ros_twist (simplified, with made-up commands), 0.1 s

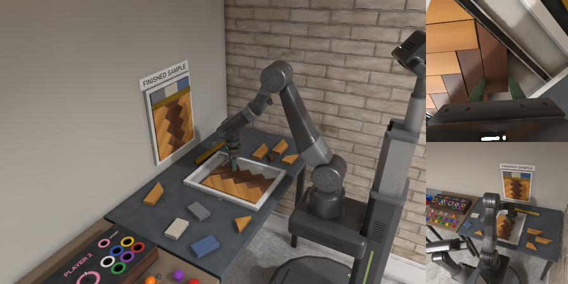R 528 -46 46, -1 0 -100, 70 -71 -1, 49. Base. Camera -152 1126 946, 49 -72 -49, -84 -54 -5

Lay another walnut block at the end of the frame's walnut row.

twist: {linear: {x: 0.008, y: 0.025, z: -0.033}, angular: {x: 0.26, y: 0.27, z: 0.01}}
gripper: {position: 0.064}
cmd_vel: {linear: {x: 0.000, y: 0.000}, angular: {z: 0.00}}
